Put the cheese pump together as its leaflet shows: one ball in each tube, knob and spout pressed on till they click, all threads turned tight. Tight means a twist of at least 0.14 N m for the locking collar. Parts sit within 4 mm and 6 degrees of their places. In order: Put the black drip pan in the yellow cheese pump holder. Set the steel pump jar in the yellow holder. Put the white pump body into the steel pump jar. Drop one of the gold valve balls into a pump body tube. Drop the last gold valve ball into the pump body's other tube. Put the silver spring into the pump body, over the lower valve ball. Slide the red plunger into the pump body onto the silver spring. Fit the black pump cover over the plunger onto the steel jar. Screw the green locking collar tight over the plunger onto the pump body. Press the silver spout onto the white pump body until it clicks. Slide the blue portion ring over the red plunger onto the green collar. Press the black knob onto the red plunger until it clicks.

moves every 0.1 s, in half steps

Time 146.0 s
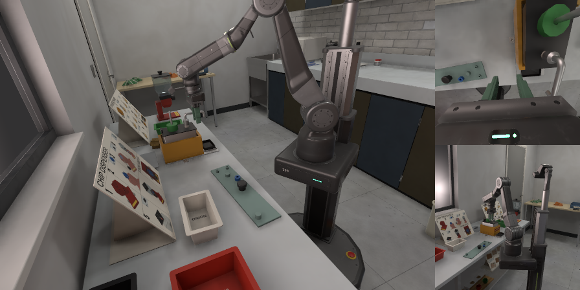C528 R468591486500600500466500594038e541481461

R561552423
R559552422500498500500
R559552422
R559552422
R561552423
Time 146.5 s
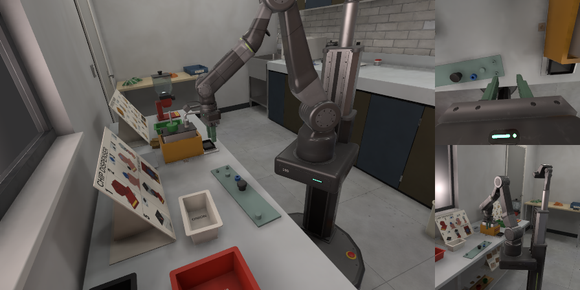C528 R484605466500600500465500594038e546479453

R560552425
R560552425
R559552422
R558552424
R551556434499500502500
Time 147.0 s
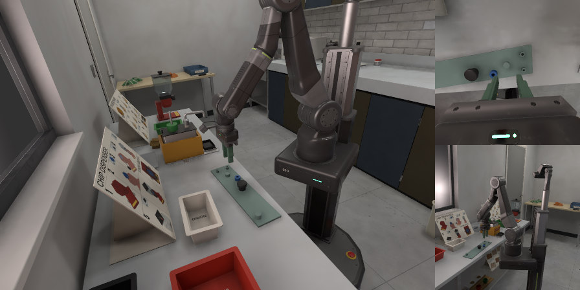C528 R499619446500600500465500594038e545480442

R542556447
R525548468
R512536486
R504520497
hold
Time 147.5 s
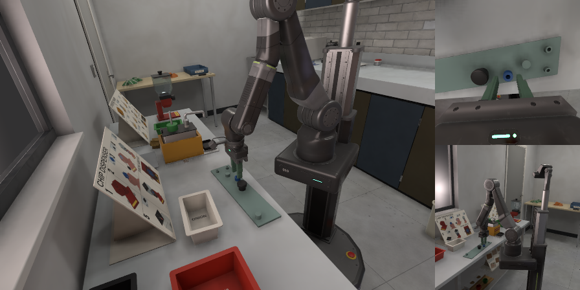C528 R505631438500600500465500594038e538485434

hold
hold
hold
R502512501
R504524502
R504528502
